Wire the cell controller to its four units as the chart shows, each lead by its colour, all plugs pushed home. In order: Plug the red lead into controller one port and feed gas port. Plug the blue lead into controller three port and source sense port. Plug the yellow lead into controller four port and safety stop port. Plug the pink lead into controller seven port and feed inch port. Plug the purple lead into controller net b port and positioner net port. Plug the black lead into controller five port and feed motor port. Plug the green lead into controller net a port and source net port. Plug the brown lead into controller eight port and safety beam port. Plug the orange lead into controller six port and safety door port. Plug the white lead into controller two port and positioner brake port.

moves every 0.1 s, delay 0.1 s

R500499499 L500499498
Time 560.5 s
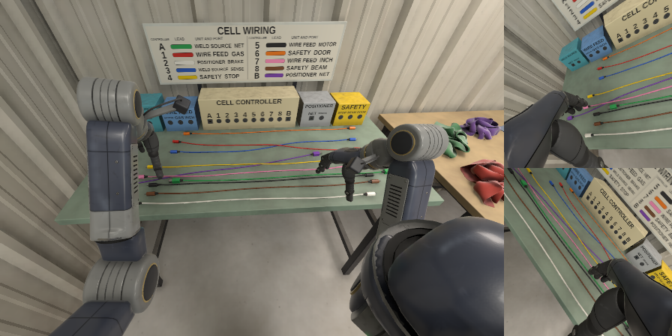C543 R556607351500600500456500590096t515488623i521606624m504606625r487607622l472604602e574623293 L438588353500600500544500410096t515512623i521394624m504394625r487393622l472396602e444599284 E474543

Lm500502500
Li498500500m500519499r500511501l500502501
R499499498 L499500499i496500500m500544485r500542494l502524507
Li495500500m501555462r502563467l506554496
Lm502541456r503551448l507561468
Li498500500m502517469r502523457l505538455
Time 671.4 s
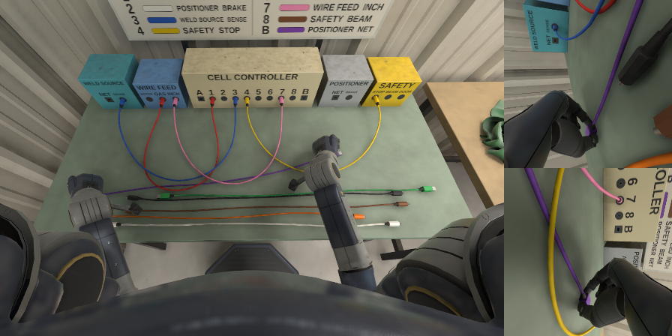C563 R566653340568570519474499596005t515533624i515563626m507544574r490541566l478539559e558629232 L373653305430570489517501401004t514466625i515437627m506456574r490460566l479461559e449624218 E500563

Rt501504498i502491497r500500499 Lt501492497i502512496m500500498r500500498l500500499
Rt501510497i502486496m500500497r500500497l501500498 Lt502487495i503517494m500500497r500500497l501500497
Rt502514496i503484495 Lt502486495i503517494m500500497
Rt501513496m500500497r500500497l501500497 Li503518494m500500497r500500497l501499497
Rt501513496i503484494m500500497r500500497 Lm500500497r500500497l501500497
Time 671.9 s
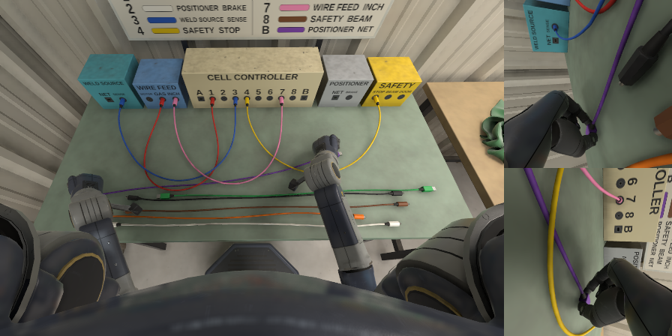C563 R566653340569570519474499596003t515534624i515561626m507544572r490541564l479539558e558629232 L373653305430570489517501401002t515464624i515438626m507456572r490460563l479461557e449624217 E500563

Rm500500497l500500498 Lm500500497l500500498
Rm500500497r500500497l500500498 Lm500500497r500500497l500500498
R501500498t501516495i503481493m500500497l500501498 L500501497t502484494i504521492m500500497l500499498
R499488498t503524490i505473488m500500497r500500497l500501498 L502488498t503475490i506529487m500500497r500499497
R496474496t503527489i505471487m500500497l500501498 L504474497500500500500t503473488i506531485m500500497l500499498
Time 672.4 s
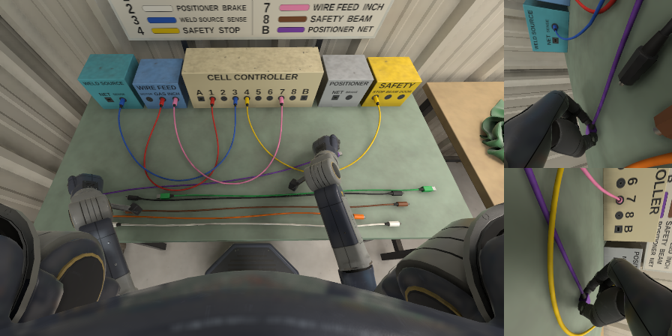C563 R566652340569570519474500597003t515535624i515560626m507544568r490540560l479540554e558629232 L373653304430570488517501401002t515464624i515438626m507456567r490460559l479460553e449624217 E500563

R494471483500501500500t502520493i504479492m500500497r500501498l500501498 L505471492501502501500t502479492i504523491m500500497r500499498
R495476468498502499500t502512496i502486495m500500497r500501498l500501498 L505477485501503501500t502487496i503515495m500500497r500499498l500499499
R497483457497503499500t502514495i501485494m500501498 L505484480501503501500m500499498l500499499
R497489451497503499500t503517494i501482493r499501499e526487474 L505489477501503502500r500499499
R498491449496502499500t503520493i503479492 L510491478501505502500r500498499
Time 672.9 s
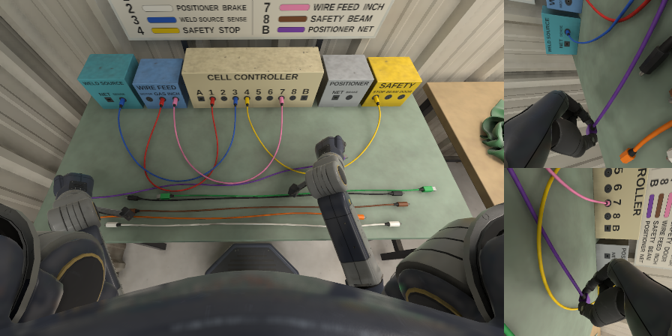C563 R564640328569570515476502597003t515534624i517560626m507544563r490541557l478541551e563627227 L375641299429570492513502401002t514465624i517439626m507455563r490458556l478459551e449621211 E500563

R498490452495501499500t504522491i504477490r499502499 L519491483501508502500
R499489468496498499500t503525490i504474489 L532490496501511502500
R500488487497494499500t503527488i504471486 L544489509501513502500
R501488502498492499500t502524490i505475489 L548489518500513502500t504485495i501515495
R501489511499491499500t501515495i503482494 L547490523500513502500t504484495i501516495
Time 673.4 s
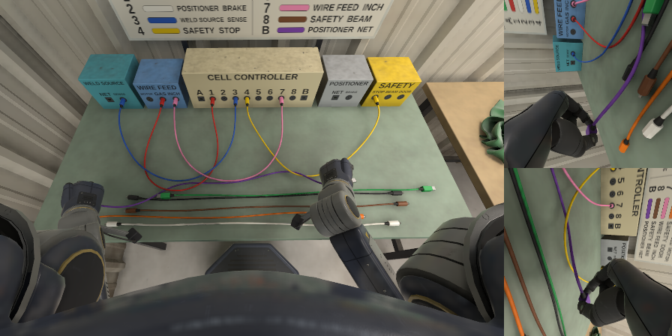C563 R563634309570570513473509596002t516535624i516560626m507545563r490543556l478542551e574620216 L389635295426567506496504400003t514465624i517440626m507455563r490457556l478458551e452608195 E500563

R501489517500491499500t501511496i502486495 L546491525500513501500t504481493i502519493
R501490519500491499500t501512496 L545491525500512501500t504483494i503517494
R501490521501490500500 L545492526500512501500t503485495i502515495
R502490522501490500500t501515495i503483494 L545492527500512501500t504484495i503516495
R503490522501491499500t501514496i503485495 L545491527500512501500t503485495i502515495
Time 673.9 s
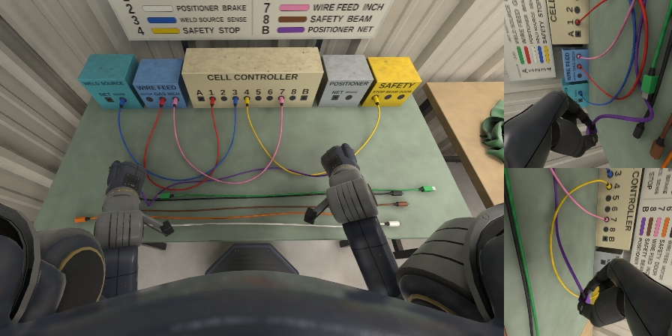C563 R563628318568569526457509590003t516534624i515560626m507545563r490543556l478542551e569623220 L415630309427564523472503404003t515465624i515440626m507455563r490457556l478458551e451611197 E500563

R502491523501491499500t501517494i503482493 L544492526501512501500
R502492523500490500500t501520493i503479492 L544492526501512501500i502515495
R502491522500490500500t501517494i502482493 L544493526500512501500
R503492522501490500500t502520493i504479492 L545494526500512501500
R503494521501490500500t501517494i503481493 L546494525500512501500t503483494i503518494
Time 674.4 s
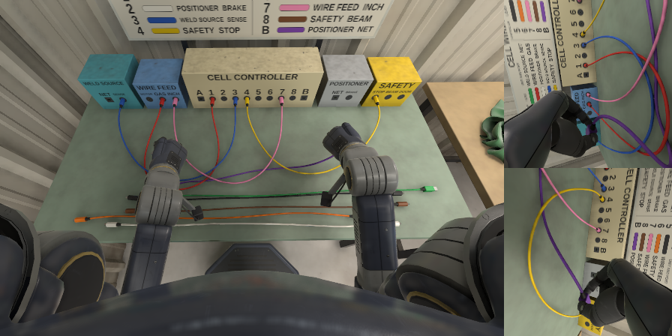C563 R564623331563568538441509580003t516535624i515560626m507545563r490543556l478542551e559629231 L440625324432562540451503413003t515465624i515439626m507455563r490457556l478458551e445622213 E500563

R503495520501490500500t501512496i503486495 L546494524500512500500t503485495i502516495
R504495519501489500500i502486495 L546496523500513500500i502515495
R505497519501489500500 L546497522500513500500
R505498518501490500500 L547498521500513499500t503483494i503518494
R505499517501489501500 L548499521500514499500t504480492i504521492
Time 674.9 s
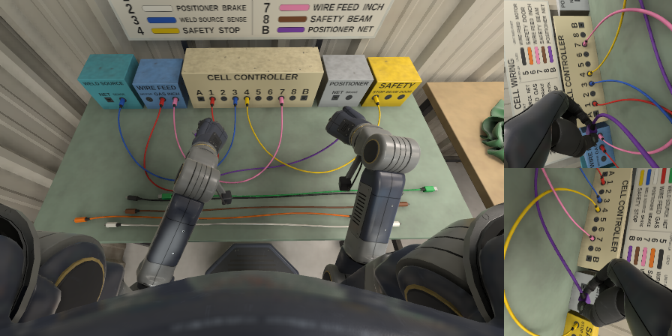C563 R566621343554568551426508567003t516534624i516560626m507545563r490543556l478542551e549631245 L466623338442561554432501427003t515465625i515440626m507455563r490457556l478458551e443630237 E500563

R505501517501489501500 L547500520499514499500t504477491i504523490
R506503516501489501500 L547501519499514499500t504475490i505526489
R507504515500489501500 L548503518499514499500t504472488i505528487
R507505514500489501500e492495527 L549505516498514499500t504471487i506529486
R507507513500489501500 L548506516498514499500
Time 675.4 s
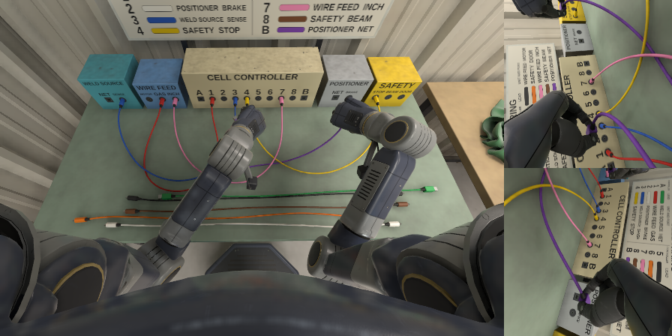C563 R569622353541568561414506550003t516534624i516560626m507545563r490543556l478542551e544630259 L494624350459563566415501447002t515465624i515440626m507455563r490457556l478458551e445630259 E500563

R507508512500488501500 L548506516498514498500
R508508512500489501500 L548507515498515498500
R508509513500489502500 L547508515498515499500
R507510513500488502500 L546508516497514499500
R507510513500489501500 L545509517497513498500
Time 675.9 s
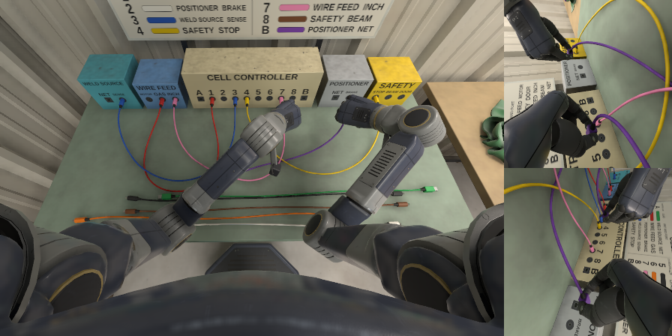C563 R573627361525569569405504530003t516534624i516560626m507545563r490543556l478542551e543626272 L522628359478566572404499471002t515465624i515440626m507455563r490457556l478458551e451625277 E500563

R507511514500489501500 L543510517498513498500
R507514516499488501500 L539512518498513499500
R506516519499489501500 L533515521498512499500
R503519523499490501500 L520520524498509499500
R501521525499491501500t501516494i503483494 L506522527499505499500
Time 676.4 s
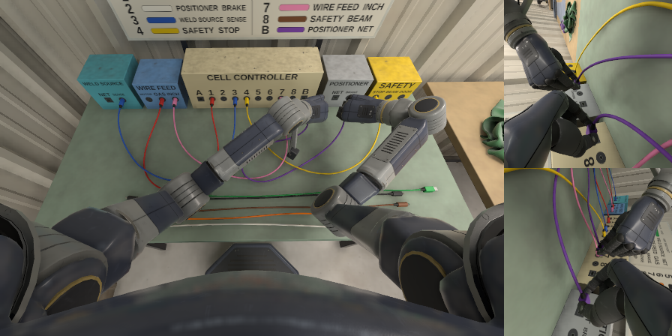C563 R576635371507570571400501508003t516534624i516560626m507545563r490543556l478542551e549621285 L545635370495570571400499494002t515465624i515440626m507455563r490457556l478458551e460615292 E500563

R499515525499495501500t500515495i502485495 L499516527
R498506523499498500500t501517494i503482494 L497507524
R499500513t501520493i503479492 L498501513
Rt502522491i504476490 L498499503t504474489i505526489
R499499498t502520492i504478491 Lt502483494i503518494
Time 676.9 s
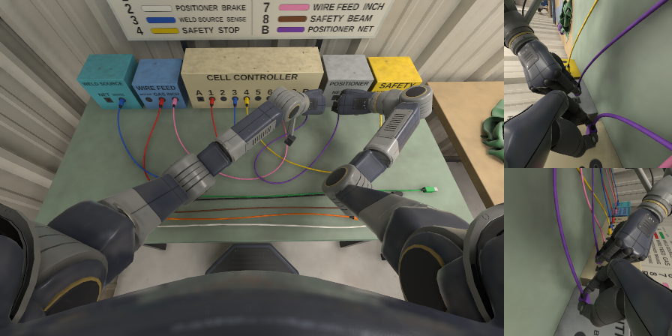C563 R576642383499571570400500499003t515535624i515560626m507545563r490543556l478542551e554614294 L547642383498571571400499499002t515465624i515440626m507455563r490457556l478458551e463608298 E500563

Rt501512496i502486495 L499500498500500499500t502486495i502514495
L499500499
Rt503512496
hold
hold
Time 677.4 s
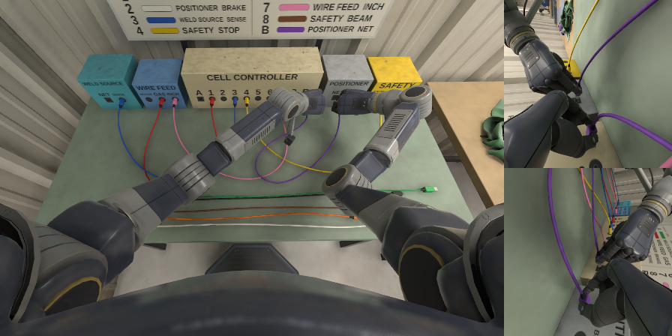C563 R576642383500571570400500499003t515535624i517560626m507545563r490543556l478542551e554615294 L547642383499571571400500499003t515465624i515440626m507455563r490457556l478458551e463609298 E500563

R499498499
R498498499 L498498498
R498498499
hold
hold
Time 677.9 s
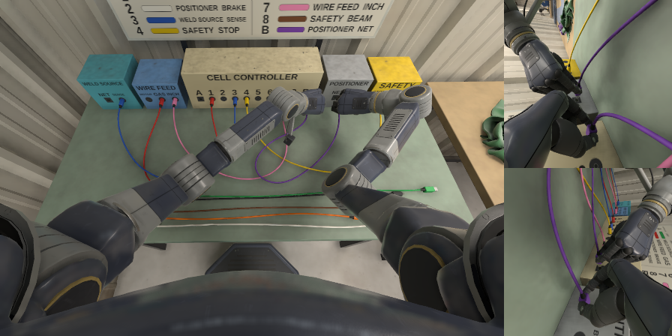C563 R576642383500571570400500499003t515534624i517560626m507545563r490543556l478542551e554615294 L547642383499571571400500499003t515465624i515440626m507455563r490457556l478458551e463609298 E500563

R499499501500500501500i501487496 L499499500
R499499502500500503500t503511497i501489496 L499500502501500499500t502488496i502513496
R499498503500500503500t503510498i501489497 L499500503t502489497i502512497
R500498502500500502500t502509498i501490497 L498500502501501499500i502511497
R500499502i501491497 L499499502t501490497
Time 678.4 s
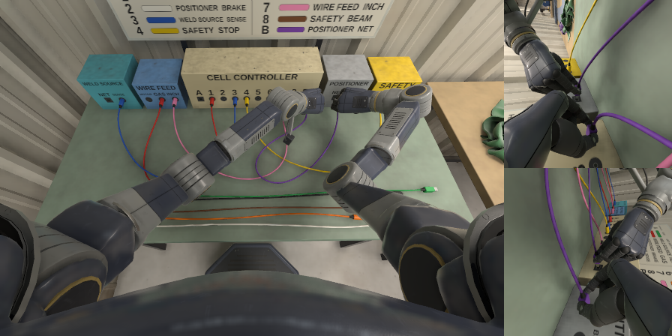C563 R576642385497571570400497499004t517534624i516560626m507545563r490543556l478542551e555614295 L547642384500570571400501499003t515466624i516440626m507455563r490457556l478458551e463608298 E500563

R499499501500500501500t500508497 L499500501501500499500i501510497
R499499501500500501500 L499499501r499500501
R499499502m500500501r500500501 L499499501m500500501l500500501
R499499503i501492498 L499498502i501509497
R499499502 L499499502
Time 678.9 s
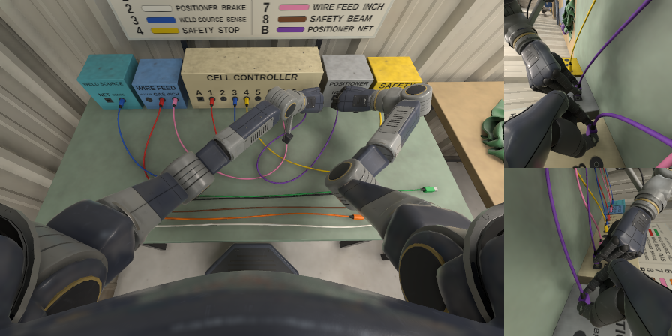C563 R576642386496571570400495499004t517534624i515560626m507545563r490543556l478542551e556612296 L547642386501569572400502500003t515466624i515440626m507455563r490457556l478458551e463608299 E500563

R499498502 L499499502
R499498503t499508498i502489497 L499499502
R499499504t499509498i502487496 L499499503
R500500504t498511497i502485495r500500499 L499499503
R500500504t498512496i503484494m500500499 Lt501489497i502511497r500501500l501500500
